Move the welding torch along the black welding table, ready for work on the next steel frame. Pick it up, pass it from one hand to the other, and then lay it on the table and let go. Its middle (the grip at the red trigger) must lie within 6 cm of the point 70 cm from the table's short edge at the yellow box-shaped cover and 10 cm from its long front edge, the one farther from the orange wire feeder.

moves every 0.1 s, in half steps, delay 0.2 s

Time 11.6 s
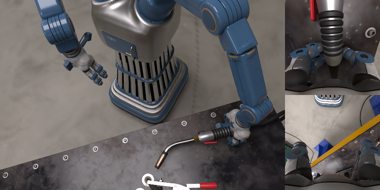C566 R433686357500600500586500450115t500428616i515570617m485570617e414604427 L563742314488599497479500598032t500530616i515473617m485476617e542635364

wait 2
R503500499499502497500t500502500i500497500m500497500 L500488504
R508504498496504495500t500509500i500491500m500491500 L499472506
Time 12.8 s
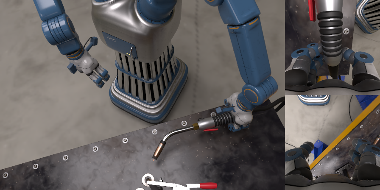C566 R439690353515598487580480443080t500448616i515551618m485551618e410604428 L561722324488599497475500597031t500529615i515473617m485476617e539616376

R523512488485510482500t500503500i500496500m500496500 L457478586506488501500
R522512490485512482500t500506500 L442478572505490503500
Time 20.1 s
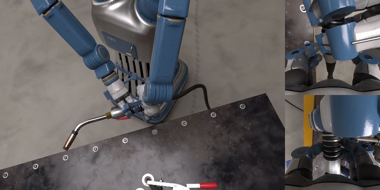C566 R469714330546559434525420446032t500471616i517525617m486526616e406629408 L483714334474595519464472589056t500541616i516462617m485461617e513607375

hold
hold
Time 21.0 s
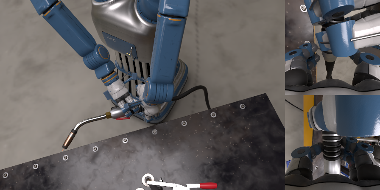C566 R469714330546559434525420446032t500471616i516525617m486526617e406629408 L483713333474595519464472589062t500543616i516459617m485458617e513607376

R466510448517496498500 L536430509
R458512436520496498500 L551438527
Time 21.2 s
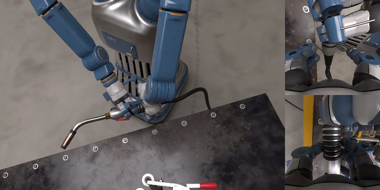C566 R468715328547560435525421444032t500471616i516525617m486525616e405630407 L485707332474595519464472589062t500543616i516459617m485458617e514605378

R454516432522494499500 L563452546
R455518430522494499500 L564462553
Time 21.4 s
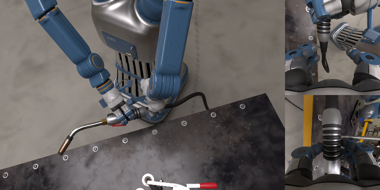C566 R465716322548564440526424440032t500471616i516525617m485525616e404634406 L488700333474595519464472589062t500543616i516458617m485458617e517601383

R456522433520494498500 L559470553500500500500
R461530440517496498500 L552474546
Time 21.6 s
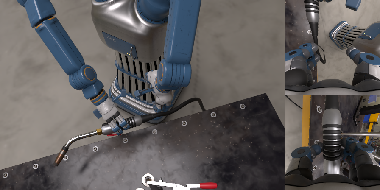C566 R460719314549568446527429435032t500471616i516526617m485525616e404641403 L495694338474595519464472589062t500543616i516458617m485458617e522598389

R471548455512498500500 L539480537
R485556470507500500500 L525486524
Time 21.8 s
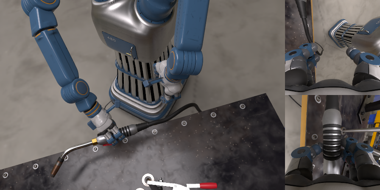C566 R455722307551572453528434430032t500471616i515526617m484525616e406651399 L502691343473595518464472589062t500543616i516458617m485458617e526595396

R493548484 L512492512
R497532494
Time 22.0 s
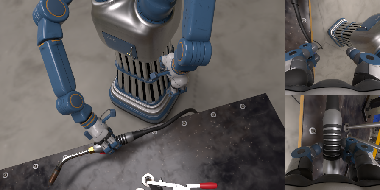C566 R452728301552574457529438427032t500471616i515526617m484525616e411661396 L507689347473595518464472589062t500543616i516458617m485458617e529593401

R498522499
R498514499
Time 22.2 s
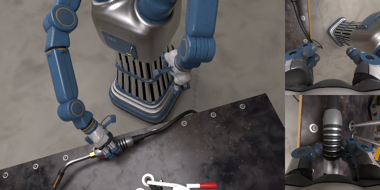C566 R451735299552575459529439426032t500471616i515526617m484525616e415669395 L508688348473595519464472589062t500543616i516458617m485458617e529593402

R498504499
hold
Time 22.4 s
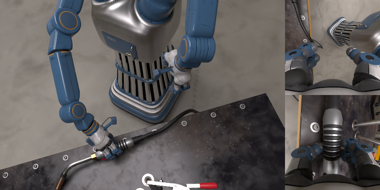C566 R451738299552574458529439426032t500471616i515526617m484525617e416673395 L508688349474595519464472589062t500543616i516458617m485458617e529593402

hold
Rt500518492i498488495m501490496 L500500500
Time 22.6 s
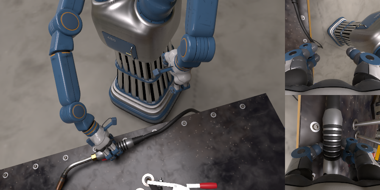C566 R451738299552574458528438427032t500471616i515526617m484525617e416674395 L508688349474595519464472589062t500543616i516458617m485458617e529593402

hold
R499500502t500511495i499493497m500494497
Rt500502500i500499500m500499500
R499498502t500499500i500501500m500501500
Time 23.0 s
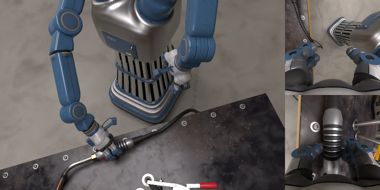C566 R451738299552574458528438427032t500471616i515526617m484525617e416674395 L508688349474595519464472589062t500543616i516458617m485458617e529593402

R499496502t500498500i500501500m500501500
R499496502t500498500i500502500m500501500
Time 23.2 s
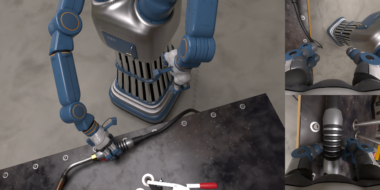C566 R451738299552574458528438427033t500471616i515527617m484526617e416673395 L508688349474595519464472589062t500543616i516458617m485458617e529593402

R501494503t500497500i500503500m500502500
R502494501t500493500i500508500m500509500
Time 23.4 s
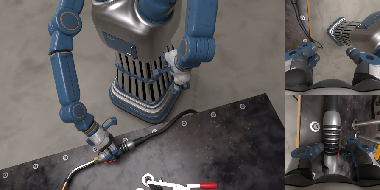C566 R451738299552574458528438426035t500469616i515527617m484527617e416673395 L508688349474595519464472589062t500543616i516458617m485458617e529593402

R500492500t500488500i500513500m500514500
R498488503t500490500
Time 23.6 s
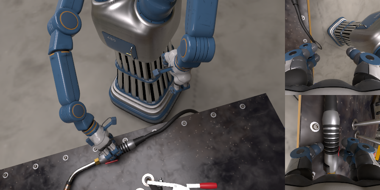C566 R451737299552574458528439426038t500468616i515529617m484528617e416672395 L508688349474595519464472589062t500543616i516458617m485458617e529593402

R491480508
R481468517i500505500m501505500
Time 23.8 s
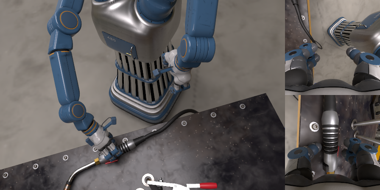C566 R451736299552575458529439426051t500462616i515535617m484535617e416672395 L508688349474595519464472589062t500543616i516458617m485458617e529593402

R471452527
R461440535
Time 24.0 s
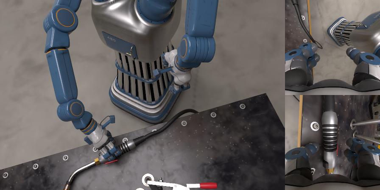C566 R450734300552575458529439426059t500458616i515540617m484540617e414669395 L508688349474595519464472589062t500543616i516458617m485458617e529593402

R459432543
R459432546
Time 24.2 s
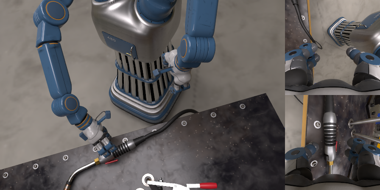C566 R446728303552574458528439426061t500457616i515541617m485541617e408662397 L508688349474595519464472589062t500543616i516458617m485458617e529593402

R462434545
R468444539
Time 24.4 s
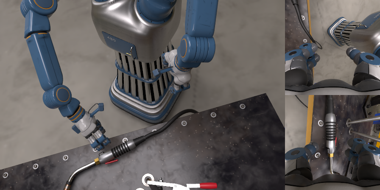C566 R441720308552574458528439426062t500457616i515542617m485542617e401653401 L508688349474595519464472589062t500543616i516458617m485458617e529593402

R476458530
R484472519
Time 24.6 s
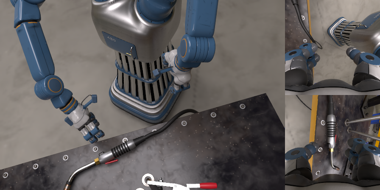C566 R437714313552574458528438426062t500457616i515542617m485542617e396645405 L508688349474595519464472589062t500543616i516458617m485458617e529593402

hold
hold
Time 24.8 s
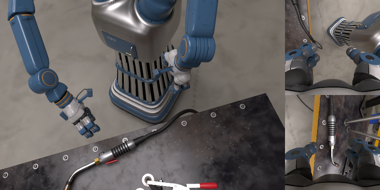C566 R435710316552574458528439426062t500457616i515542617m485542617e393640408 L508688349474595519464472589062t500543616i516458617m485458617e529593402

hold
hold
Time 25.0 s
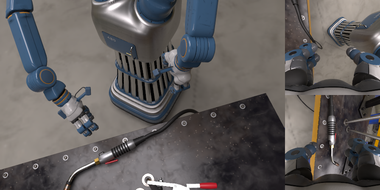C566 R434709316552575458528439426062t500457616i515542617m485542617e392639410 L508688349474595519464472589062t500543616i516458617m485458617e529593402

hold
hold
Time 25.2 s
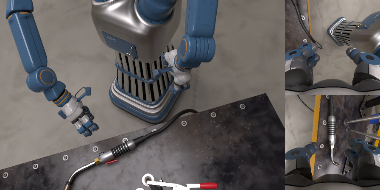C566 R434709316552575458529439426062t500457616i515542617m485542617e392639409 L508688349474595519464472589062t500543616i516458617m485458617e529593402

hold
hold
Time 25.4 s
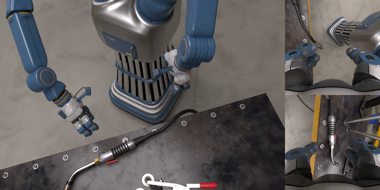C566 R434709316552575458529439426062t500457616i515542617m485542617e392639409 L508688349474595519464472589062t500543616i516458617m485458617e529593402

hold
hold
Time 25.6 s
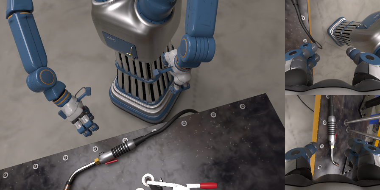C566 R434709316552575458529439426062t500457616i515542617m485542617e392639409 L508688349474595519464472589062t500543616i516458617m485458617e529593402

hold
hold
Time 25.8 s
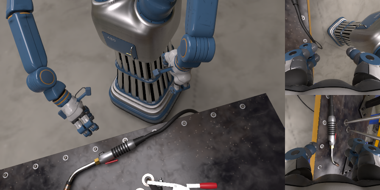C566 R434709316552575458529439426062t500457616i515542617m485542617e392639409 L508688349474595519464472589062t500543616i516458617m485458617e529593402

done
